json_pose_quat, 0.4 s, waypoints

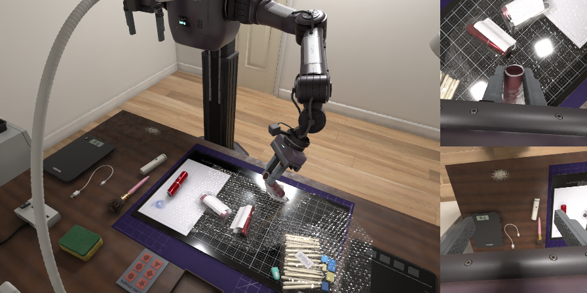R 442 40 417, 0 0 -100, 0 100 0, 110. L 562 550 126, 38 -32 -87, -75 -66 -8, 25. Camera 1142 709 716, -68 -38 -63, -50 87 1
{"right": {"position": [0.442, 0.040, 0.417], "rotation": [0.001, 0.000, -1.000, 0.001], "gripper": 0.110}, "left": {"position": [0.562, 0.550, 0.126], "rotation": [0.067, 0.877, -0.406, 0.248], "gripper": 0.025}}

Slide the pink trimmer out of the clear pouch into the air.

{"left": {"position": [0.561, 0.550, 0.140], "rotation": [0.083, 0.870, -0.401, 0.275], "gripper": 0.000}}
